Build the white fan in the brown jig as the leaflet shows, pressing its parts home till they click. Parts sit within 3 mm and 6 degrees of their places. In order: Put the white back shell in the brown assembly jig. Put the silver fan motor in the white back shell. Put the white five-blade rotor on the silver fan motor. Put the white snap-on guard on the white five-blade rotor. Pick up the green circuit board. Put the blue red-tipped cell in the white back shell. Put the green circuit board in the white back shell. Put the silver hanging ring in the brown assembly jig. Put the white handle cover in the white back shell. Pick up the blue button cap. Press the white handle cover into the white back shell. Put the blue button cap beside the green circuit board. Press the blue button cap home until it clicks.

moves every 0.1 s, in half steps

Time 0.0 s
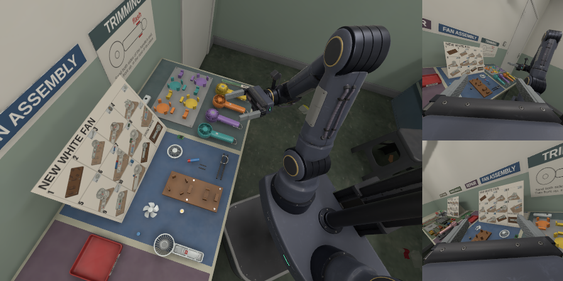C561 R533633357406507468470522593110e583559340 L544612215461507592589476540110e624560182

R502500500 L502500500
B499495499
B496482496
R501500504 B492469493
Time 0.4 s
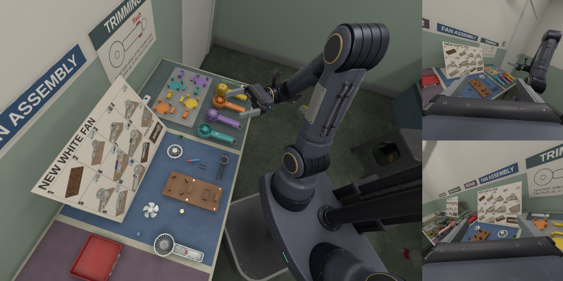C561 R534633361405507468471522593110e583559344 L543613219461507592589476539110e624560185

B490462491
B492467492
B496482496
B499495499
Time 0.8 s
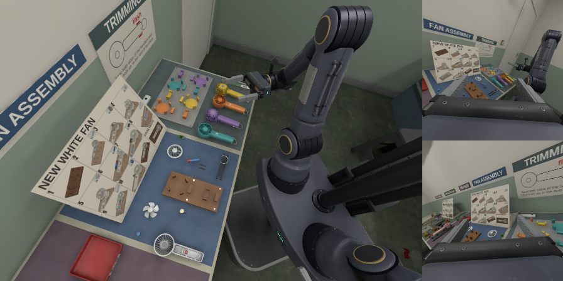C561 R534633377405507470472522593110e583559358 L541612235463507593590476538110e621560198

hold
B500500499
B499497499
B499495499
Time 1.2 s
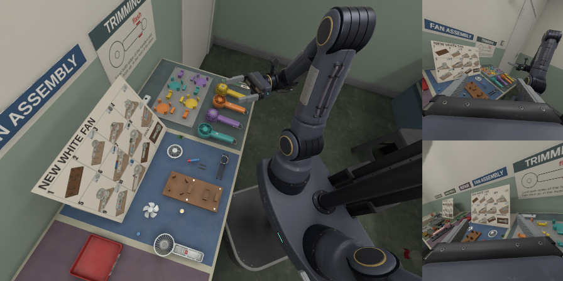C561 R534633376405507470472522594110e583559358 L541613234463507593590476537110e621560199

B499495499
B499495499
B498494499
B498493499
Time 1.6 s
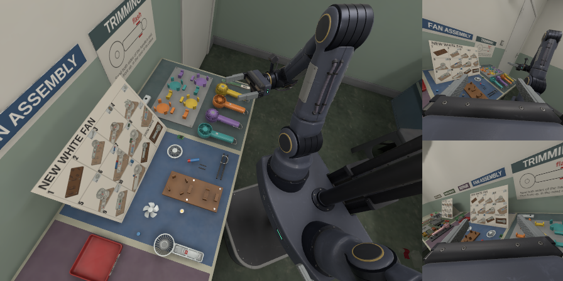C561 R535633379405507471473522594110e583559361 L541613237463507593590476537110e620560201

B498492498
B498492498
B498492498
B498491498
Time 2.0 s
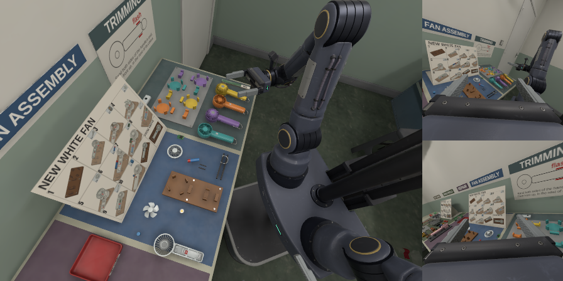C561 R535633383405507471473522594110e584559365 L540613241464507593590476537110e620560205

B498490497
B498490497
B497490498
B497490498
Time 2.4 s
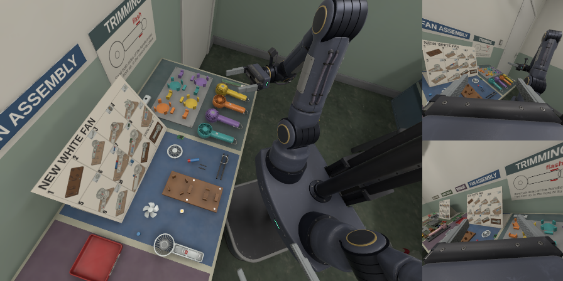C561 R535633388404507472474522594110e584559369 L539613246465507593590476536110e619560209

L502498500 B497489498
B498489497
B498490497
B498490498
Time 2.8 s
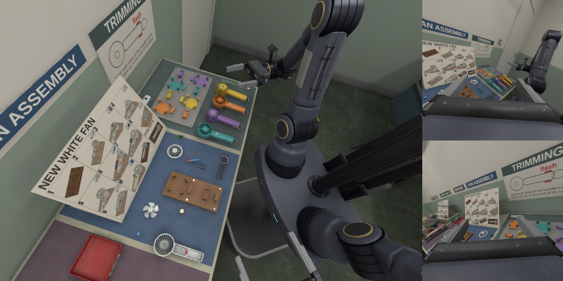C561 R536633394404507473475522594110e584559374 L539612251465507594591476535110e618560214

B497490498
B497490498
B498491498
B498491498
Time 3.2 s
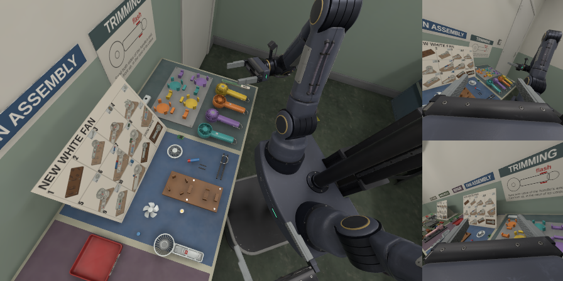C561 R536633399404507473475522594110e585559379 L538612256466507594591476535110e617560218

B498492498
B498492498
B498493498
B498493498
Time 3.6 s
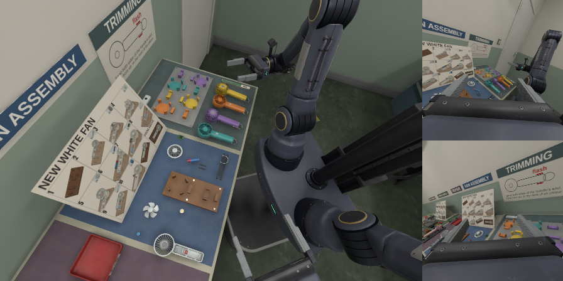C561 R537633403404507474476522595110e585559383 L538612260467507594591476534110e617560222

B499494499
B499495499
B499496499
B499497499
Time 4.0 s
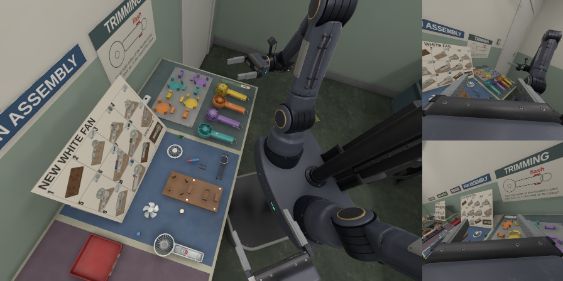C561 R537633405404507474476522595110e585559385 L538612263467507594591476534110e616560224

hold
B500499500
hold
hold
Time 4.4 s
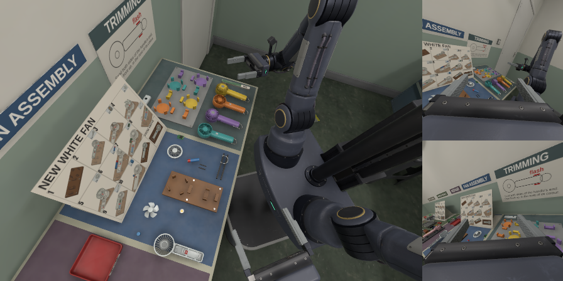C561 R537633405404507474476522595110e585559386 L538612263467507594591476534110e616560225

hold
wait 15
L495512497491498496500
L487526497480496492460
L480536494471494488460
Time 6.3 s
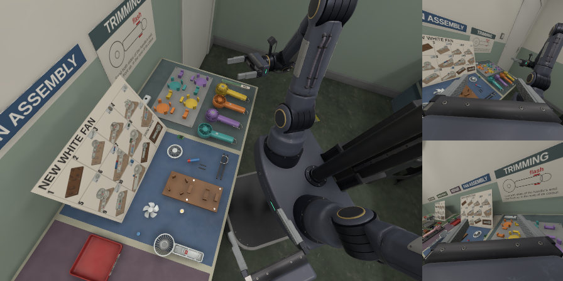C561 R537633405404507474476522595110e585559386 L536616262466518592589476538109e616560225

L478542492466494485460
L476546491466494483460
L476548491466492483461
L475550489466490483500
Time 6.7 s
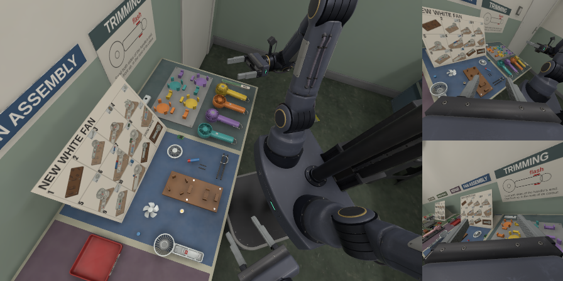C561 R537633405404507474476522595110e585559386 L531625261465542584585475547060e616560226

L475548489468490482500
L473550487467490480500
L470556486467488480500
L469558486470486482500
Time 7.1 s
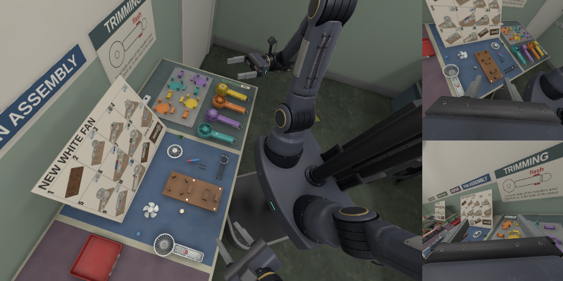C561 R537633405404507474476522595110e585559386 L524639258467568566576477561050e611560226

L464564485470484482500
L458570484472478483500
L451578482475474487500
L443584481483468495500
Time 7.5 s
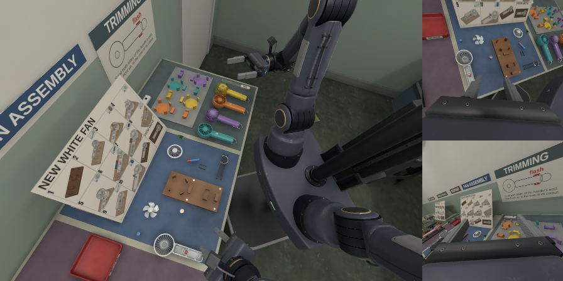C561 R537633406404507474476522595110e585559386 L513655254467582546562482577050e599561227

L439586482489466506500
L443580483493466516500
L445570483497468523500
L452564484497472527500
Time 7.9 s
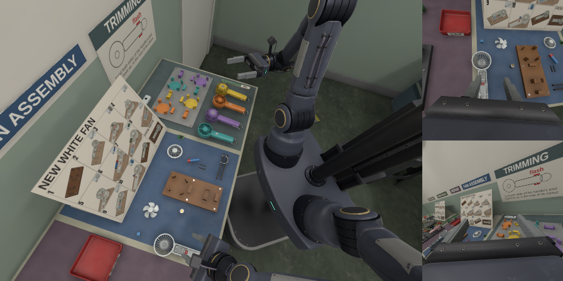C561 R537633406404507474476522595110e585559386 L500672251447579532543492590050e586567225

L458556486497476527500
L467544487499480525500
L473532487498484521500
L484516491499490515500
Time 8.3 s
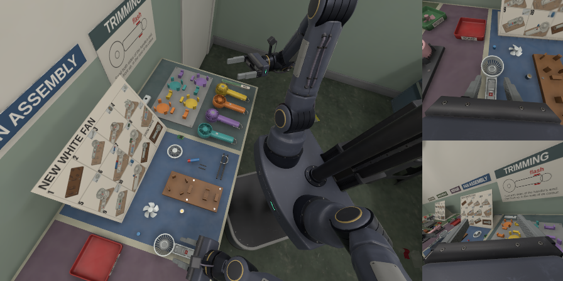C561 R537633405404507474476522595110e585559386 L493681248432569523531500595050e580584206

L496508499
hold
hold
L502500500
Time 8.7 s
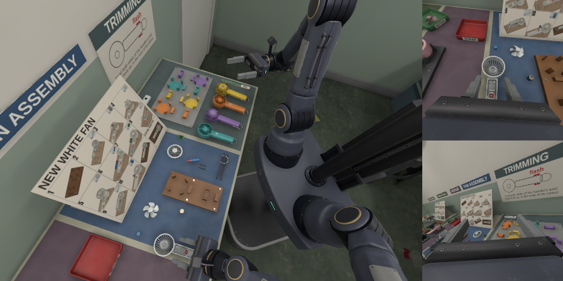C561 R537633405404507474476522595110e585559386 L493682248430568522530500595050e580588202

hold
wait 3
L504498499
hold
L504498501
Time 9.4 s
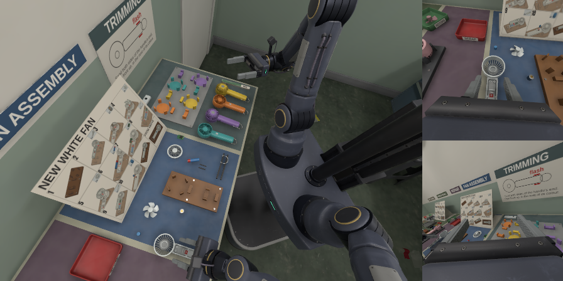C561 R537633405404507474476522595110e585559386 L493682248430568522530500595050e580588202

hold
L502498500
hold
L500506500
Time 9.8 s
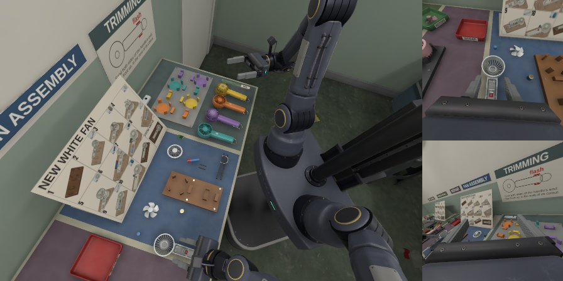C561 R537633405404507474476522595110e585559386 L493682248430568522530500595050e580588202

L496524503
L493538504
L495542503
L498532502e483534487
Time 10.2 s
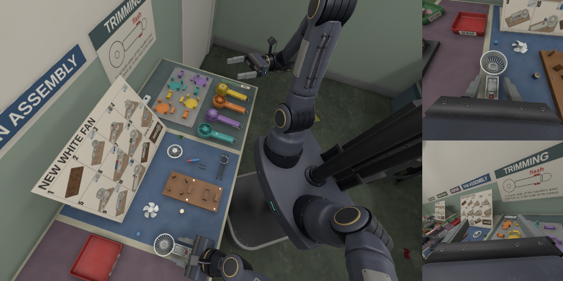C561 R537633405404507474476522595110e585559386 L491690249431568522530500595050e576595199

L502516502e492518493
L502502500e498504498
hold
L502498500500498500475
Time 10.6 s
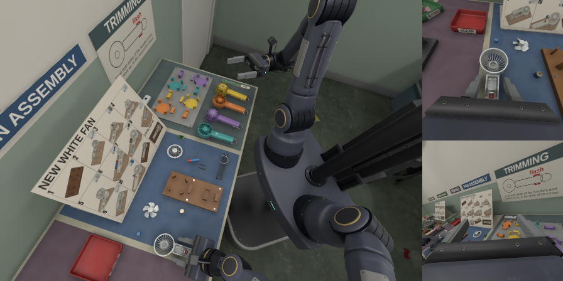C561 R537633405404507474476522595110e585559386 L491691249430568522530500595050e575597198

hold
hold
hold
hold
hold
